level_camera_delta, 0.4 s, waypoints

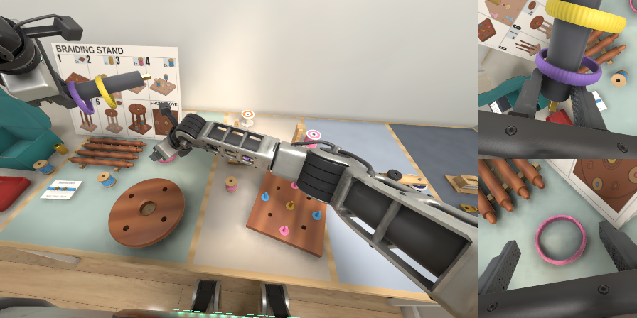R -233 405 389, -61 68 40, 55 0 84, 92. L -365 192 340, -31 80 51, 41 60 -69, 33. Base. Head 3 50. Camera 454, 0 76 64, 100 0 0

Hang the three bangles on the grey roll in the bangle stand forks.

R485534509500503500500 L500500500500500500467 B500500500
